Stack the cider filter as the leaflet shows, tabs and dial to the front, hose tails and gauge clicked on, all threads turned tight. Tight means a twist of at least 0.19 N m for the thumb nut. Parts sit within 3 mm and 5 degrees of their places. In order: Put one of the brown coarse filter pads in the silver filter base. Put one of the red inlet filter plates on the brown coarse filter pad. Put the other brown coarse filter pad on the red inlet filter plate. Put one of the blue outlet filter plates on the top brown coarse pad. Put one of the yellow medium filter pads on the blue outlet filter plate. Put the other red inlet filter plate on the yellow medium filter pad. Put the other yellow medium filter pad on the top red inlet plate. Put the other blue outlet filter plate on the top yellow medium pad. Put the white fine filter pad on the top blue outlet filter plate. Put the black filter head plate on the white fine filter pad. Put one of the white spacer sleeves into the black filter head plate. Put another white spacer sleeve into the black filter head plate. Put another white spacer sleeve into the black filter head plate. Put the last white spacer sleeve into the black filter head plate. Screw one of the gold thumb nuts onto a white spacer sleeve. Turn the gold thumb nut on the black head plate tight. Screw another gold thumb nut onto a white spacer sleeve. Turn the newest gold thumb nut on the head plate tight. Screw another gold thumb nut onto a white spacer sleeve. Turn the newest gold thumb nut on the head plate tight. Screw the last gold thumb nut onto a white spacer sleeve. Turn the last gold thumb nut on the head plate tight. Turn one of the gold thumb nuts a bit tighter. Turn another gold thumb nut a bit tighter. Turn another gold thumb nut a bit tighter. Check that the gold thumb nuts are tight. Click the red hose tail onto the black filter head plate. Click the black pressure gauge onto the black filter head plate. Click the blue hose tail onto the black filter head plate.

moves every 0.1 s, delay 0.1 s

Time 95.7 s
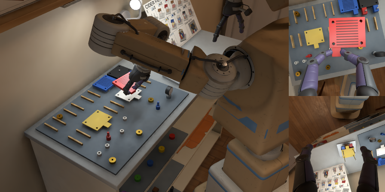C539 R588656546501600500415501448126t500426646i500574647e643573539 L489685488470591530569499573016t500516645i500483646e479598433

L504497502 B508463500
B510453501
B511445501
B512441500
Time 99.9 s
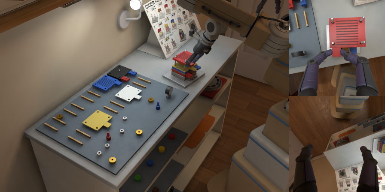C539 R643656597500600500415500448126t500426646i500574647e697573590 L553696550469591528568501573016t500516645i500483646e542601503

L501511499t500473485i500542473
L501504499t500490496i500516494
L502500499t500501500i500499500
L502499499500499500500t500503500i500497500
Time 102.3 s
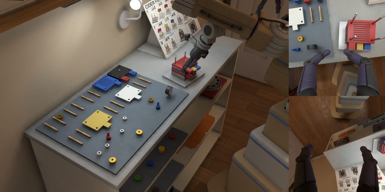C539 R643656596500600500415500448126t500426646i500574647e697573590 L543693535468592523561501580035t500526646i500475647e534601484

L466515500498495497500e491522482
L479510501499496498500
L491504500
L498499500
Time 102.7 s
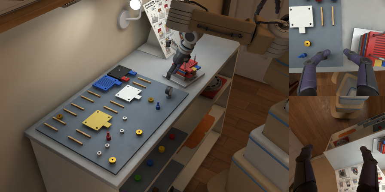C539 R643656597500600500415500448126t500426646i500574647e697573590 L530700534472594518555500584035t500526646i500475647e531607479

hold
hold
hold
hold
L502499500
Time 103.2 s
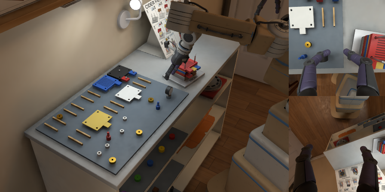C539 R643656597500600500415500448126t500426646i500574647e697573590 L529700535471594519554500584035t500526646i500475647e531607479

hold
hold
hold
B500502500
B498507500
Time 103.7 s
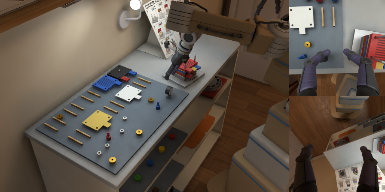C539 R643656596500600500415500448126t500426646i500574647e697573590 L529700535471594519554500584035t500526646i500475647e531607479

B496515500
B495524500
B493532500
B491539500
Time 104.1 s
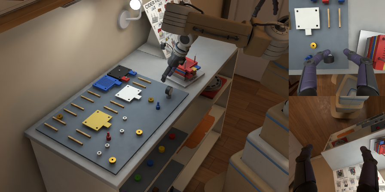C539 R638656591500600500415500448126t500426646i500574647e693573586 L524700529471594518554500584035t500526646i500475647e527607474

B490546500
B489551501
B488553501
B487557500
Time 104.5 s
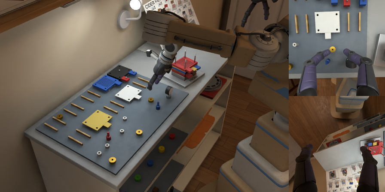C539 R622656576500600500415500448126t500426646i500574647e679573572 L508700514471594518554500584035t500526646i500475647e513607461

B487559500
B487560501
B487559501
L502498500 B487557500
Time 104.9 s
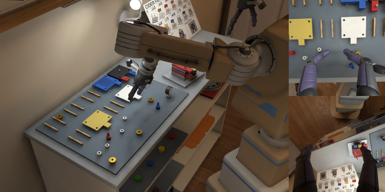C539 R603656558500600500415500448126t500426646i500574647e660573554 L489700496471594518554500584035t500526646i500475647e494607443

B488553500
B489549500
B490543500
B492537500
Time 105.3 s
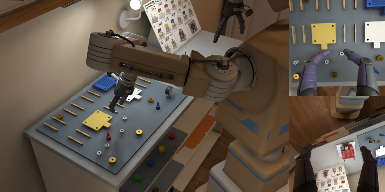C539 R587656542500600500415500448126t500426646i500574647e643573538 L473700480471594519554500584035t500526646i500475647e477607426

B494530501
B495523501
B497513500
hold
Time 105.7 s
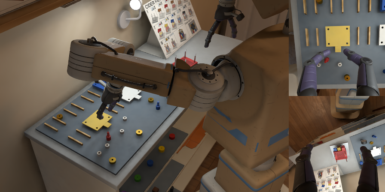C539 R577656533501600500415501447126t500426646i500574647e633573528 L464700471471594519554500584035t500526646i500475647e467607416

hold
hold
hold
hold
